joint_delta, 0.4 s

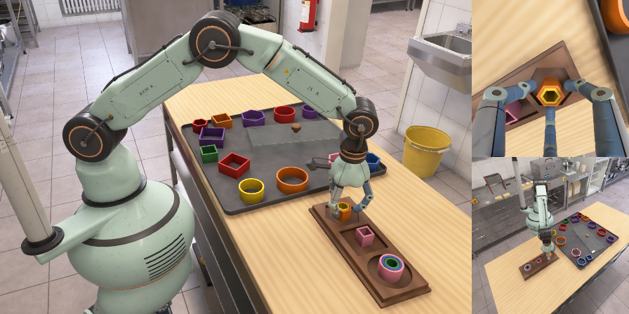R joints 142 54 77 6 56 -59, -506 -374 48, 0 0 -100, 5 -100 0, 51, tips 0 -34 146, 29 17 147, -29 17 146. Torso joints 272. Base. Camera -838 340 705, 58 -59 -56, -72 -70 -1

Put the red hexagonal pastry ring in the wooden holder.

R469420589505488527506t500498500i503501500m498502500 B500500500
